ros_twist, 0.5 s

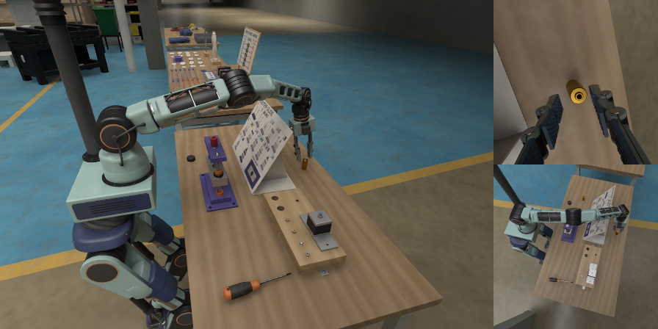R 726 198 76, 18 -1 -98, 98 -1 18, 40. Base. Camera 191 -777 699, 22 82 -53, 96 -26 0

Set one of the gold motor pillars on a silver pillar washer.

twist: {linear: {x: 0.010, y: -0.001, z: -0.048}, angular: {x: 0.00, y: -0.01, z: 0.00}}
gripper: {position: 0.040}
cmd_vel: {linear: {x: 0.000, y: 0.000}, angular: {z: 0.000}}
